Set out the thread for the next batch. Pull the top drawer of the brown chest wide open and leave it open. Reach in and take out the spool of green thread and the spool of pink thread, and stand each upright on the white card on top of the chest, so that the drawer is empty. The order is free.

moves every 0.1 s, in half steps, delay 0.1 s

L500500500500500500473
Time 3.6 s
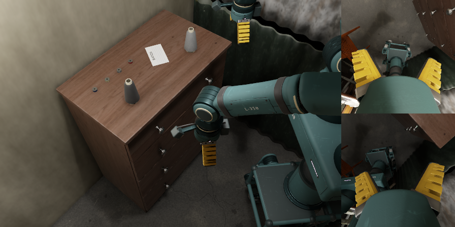C554 R552669460500600500490500600087e629584460 L520690360500600500490500600087e586598330

L495510508502502503500
L488524519505506508500
L480542532510510513500
L472560546515512517500
L465570554518514522500
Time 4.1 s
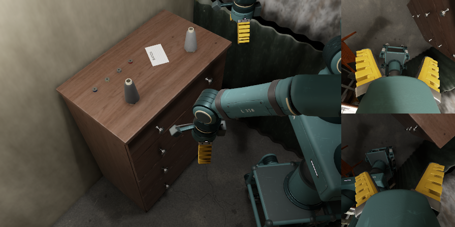C554 R552669460500600500490500600087e629584460 L517697365494600505496494600072e584600331

L461576559519516526500
L460580560519518526500
L461580562520518525500
L461578559520518525500
L461580562520518528500
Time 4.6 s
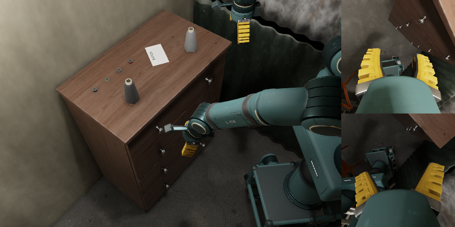C554 R552669460500600500490500600087e629584460 L507717381476594525514478597061e571611335

L460578560519516526500
L461580562520518525500
L461578559521518527500
L461580559521516527500
L460578560520516525500
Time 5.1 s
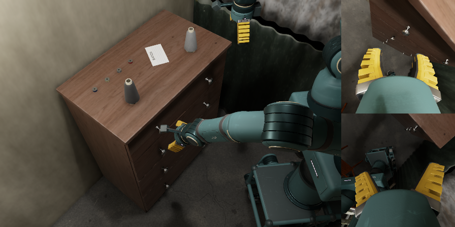C554 R552669460500600500490500600087e629584460 L497738398461580545535467588061e558633338

L459578563520518525500
L459574563519518526500
L459568563519516526500
L464554555515512521500
L467542542511508514500
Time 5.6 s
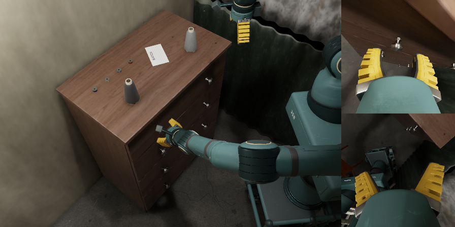C554 R552669460500600500490500600087e629584460 L487758415455562564555463575061e550667336

L474528530507504507500
L479524523502502503460
L486514516501500502460
L494508509500500500460
hold
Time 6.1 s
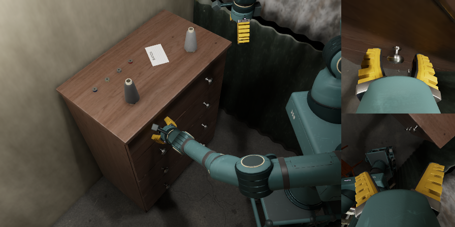C554 R552669460500600500490500600087e629584460 L482764422454557568559462572061e552690336

hold
L500502500500500500460
L504498507502500499471
L506498506500500500500
hold
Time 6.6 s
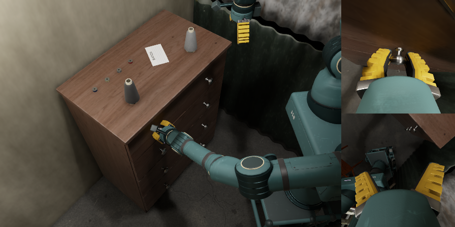C554 R552669460500600500490500600087e629584460 L481764421454557568558462572030e552691336

hold
hold
L520498502
L534496493499504503500
L554498481
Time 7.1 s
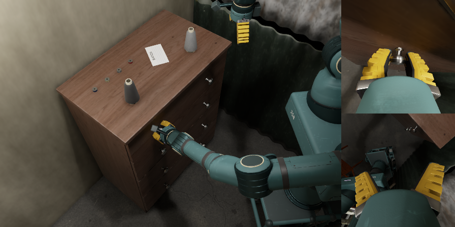C554 R552670460500600500490500600087e629584460 L482764421453557568558462572030e552690336

L572498465e491420485
L586498453e493414481
L594498446e497424476
L598498442
L599498439
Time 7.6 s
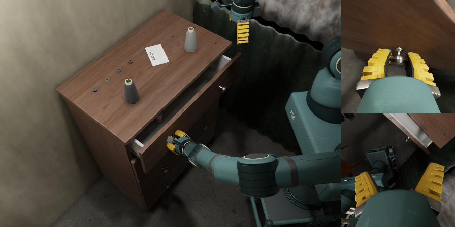C554 R552669460500600500490500600087e629584460 L498764407453556568559462572030e550673329

L600500438
L602500437
L600500438
L598500437
L598500437
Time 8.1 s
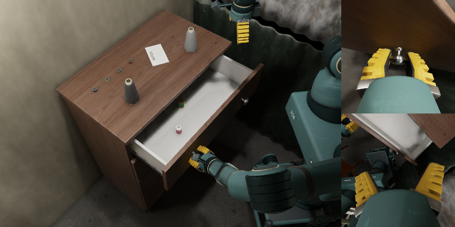C554 R552669460500600500490500600087e629584460 L521764389453556568559463571029e553663316

L594500439
L585500447
L572500457
L555500471
L542500481499502498500
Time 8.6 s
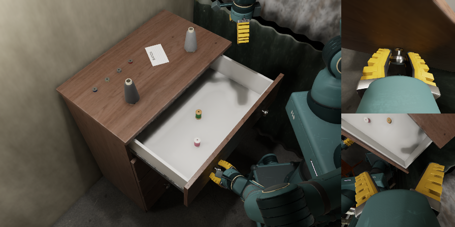C554 R552669460500600500490500600087e629584460 L539764374453556568559463571029e558661304

L528500492
hold
L514500503
hold
L500500500500500500500
hold
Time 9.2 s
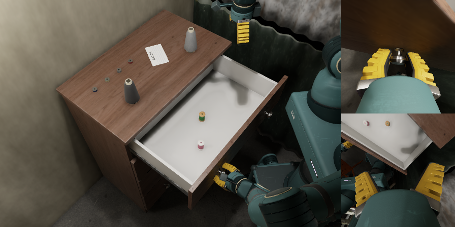C554 R552669460500600500490500600087e629584460 L541764372454557568559463571030e559661301

hold
hold
R493518488500498500463 L502498499500500500532
R486538473
R478560457500496500500
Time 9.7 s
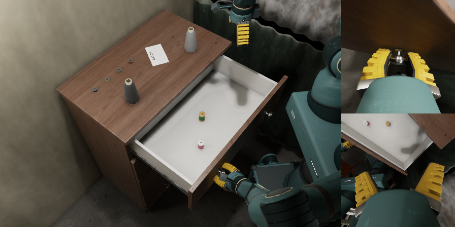C554 R551672458500600500489500599086e627584460 L541764372454557568559463571029e559661301

R472576447500496500500
R468586440500494500500 L500500500
R466590438500494500500 L502500499
R468588437 L514492489
R468588437499496503500 L526480474500502500500
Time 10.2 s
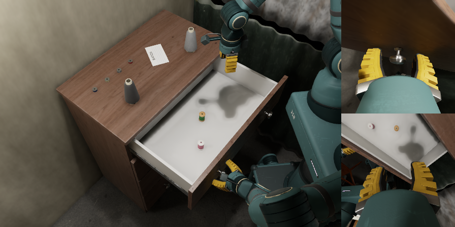C554 R543693444501600500485500599051e607588461 L542764372454557568559463571062e559661301

R467590436499494503500 L529468456
R466590438500494500500 L520462438
R465590437500494500500 L502468428
R466588438499494503500 L486478431500500500500
R465588439499494503500 L481488446
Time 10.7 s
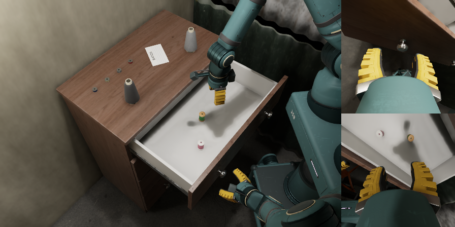C554 R534717427501600500480500598051e580600454 L546756357454557568560463571062e566651291

R464592438 L484492463
R466590438500496500500 L491496482
R469588442500494500500
R473590453499494503500
R480590468499494503500
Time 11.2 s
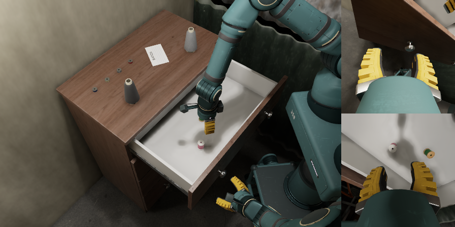C554 R525741412501600500475500597051e559617440 L543754350454557568560463571062e571648285

R489572483
R497548495
R500524500
hold
R498500501500498500500
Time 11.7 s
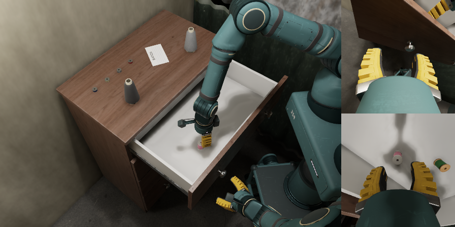C554 R524755408500600500474500596051e550630431 L543754351454557568560463571062e571648285

hold
hold
R496514498
R493530497
R493542497
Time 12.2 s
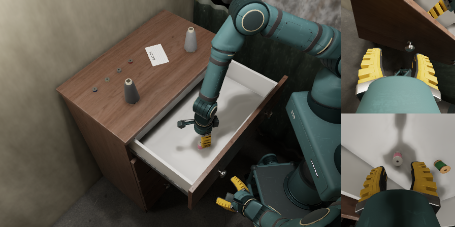C554 R523757408500600500473500596051e550631431 L543754351454557568560463571062e571648285

R496544498
R499538498
R500528500500500500465
R500516500
hold
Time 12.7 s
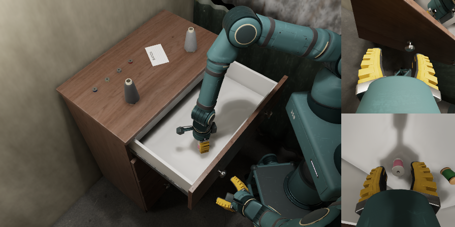C554 R522766408500600500473500596051e546639428 L543754351454557568560463571062e571648285

R500502500
hold
hold
hold
hold
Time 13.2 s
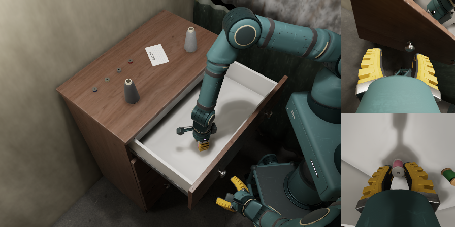C554 R522767408500600500473500596023e546640428 L543754351454557568560463571062e571648285

hold
R497482507500500500492e505486516
R493458516e512468530
R488432526e521450548
R484416531500500500504e529442558
R483406537e537438564
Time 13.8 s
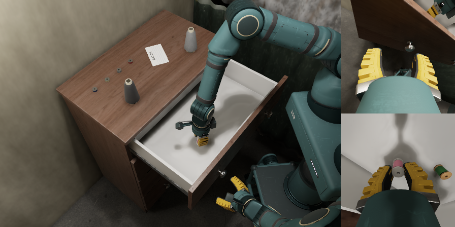C554 R521759411500600500473500596023e549634433 L543754351454557568560463571062e571648285

R482404539
R477404547
R474410554
R468418562500500500504
R464430572
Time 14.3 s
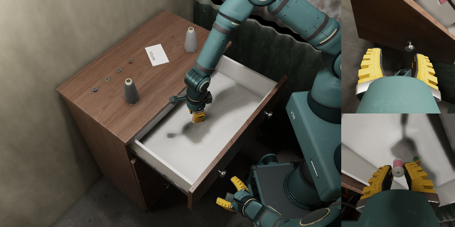C554 R515733423500600500473500596023e560618450 L543754351454557568560463571062e571648285

R459442582
R458456587
R454468592
R452480598
R452488598
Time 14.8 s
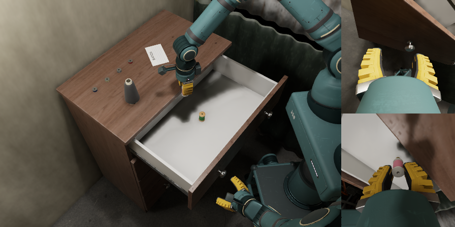C554 R505719445500600500473500596022e567615462 L543754351454557568560463571062e571648285

R452492598
R452494598
R452494598
R452494598e488548533
R454494597
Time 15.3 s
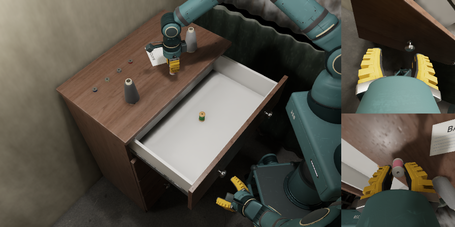C554 R493716471500600500473500596022e565624471 L543754351454557568560463571062e571648285

R453496599
R455500594
R467522565
R482544535
R492546514
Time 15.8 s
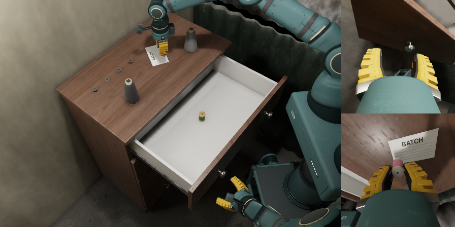C554 R482717495500600499473501596022e560641477 L543754351454557568560463571062e571648285

R498532504
R500516500
hold
hold
hold
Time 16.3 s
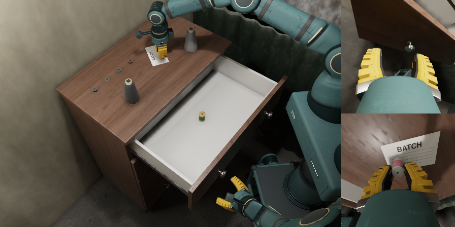C554 R481724497500600500472500596023e558647477 L543754351454557568560463571062e571648285

R502502499500502500531
hold
hold
hold
hold
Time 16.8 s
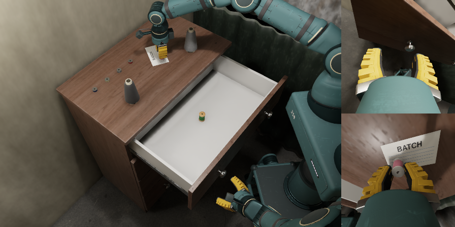C554 R481724497500600500473500596032e558646477 L543754351454557568560463571062e571648285

hold
hold
hold
R498488501
R498470501499504503500
R510458486499512506500
